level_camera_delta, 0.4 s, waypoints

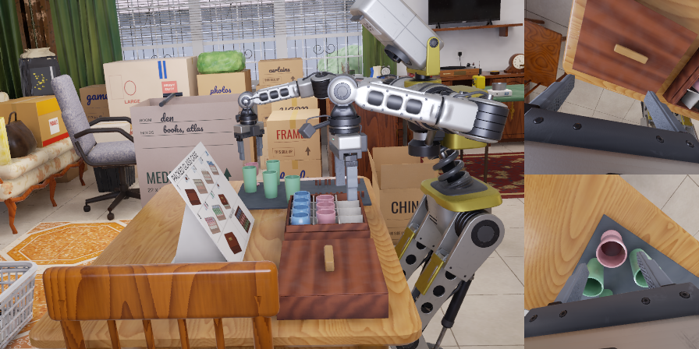R -72 465 2149, 1 100 0, 76 -1 65, 76. L 158 342 1193, 0 100 0, -6 0 100, 110. Base. Camera 1354, -2 25 97, 100 6 0

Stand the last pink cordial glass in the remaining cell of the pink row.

R498546504500501501500 L500500500 B500500500
